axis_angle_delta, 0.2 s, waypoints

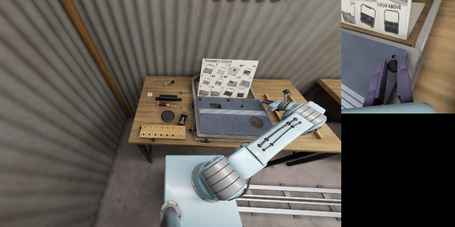R 563 -514 114, 80 42 -43, 46 -89 0, 16. Base. Head 0 55. Camera 12 184 741, 57 0 -82, 0 -100 0

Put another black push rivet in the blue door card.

position: 1.3 0.9 -0.2; gripper: 0.0
base: 0.0 0.0 0.0
